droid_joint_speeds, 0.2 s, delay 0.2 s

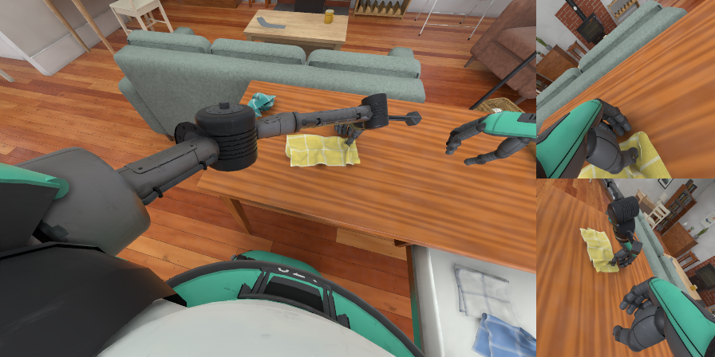R joints 52 80 -49 97 113 -58 -51, 488 -352 915, 4 4 -100, 57 82 6, 27, tips 15 26 125, 21 68 125, 4 67 125, -12 68 122, -27 70 109. L joints 73 -9 -84 49 29 -69 75, 602 -124 797, 1 0 -100, -99 -11 -1, 27, tips 15 -26 124, 21 -67 125, 4 -68 125, -13 -68 122, -27 -70 109. Torso joints 243. Base. Head 15 54. Camera 122 19 1277, 46 15 -87, 26 -97 -3

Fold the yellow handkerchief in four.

[0.00, 0.00, 0.00, 0.00, 0.00, 0.00, 0.00, 0.72, 0.000, 0.000, 0.000, 0.000, 0.000, 0.000, 0.000, 0.000, 0.000, 0.000, 0.000, 0.000, 0.000, 0.000, 0.000, 0.00, 0.00, 0.00, 0.00, 0.00, 0.00, 0.00, 0.80, -0.001, -0.027, 0.000, 0.000, 0.015, 0.002, 0.000, 0.020, 0.000, 0.000, 0.030, 0.000, 0.000, 0.029, 0.004, 0.000, 0.000, 0.000, 0.00, 0.00, 0.00]
